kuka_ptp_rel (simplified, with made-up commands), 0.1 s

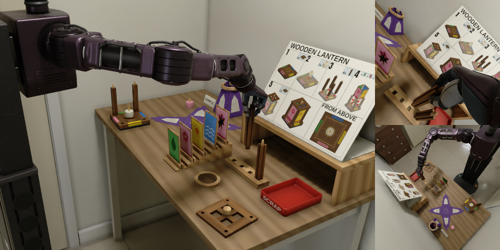R joints 93 70 -105 87 -103 42 -156, 553 -388 1035, 0 0 -100, 100 0 0, 15, tips 12 25 105, 21 52 106, 6 53 105, -8 34 51, -17 32 46. Torso joints 760. Base. Camera -300 -1135 1512, 56 71 -42, 79 -62 1

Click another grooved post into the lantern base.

PTP_REL {A1 1.40, A2 0.25, A3 0.99, A4 3.24, A5 0.14, A6 2.26, A7 -0.11}
GRIP(0.2)
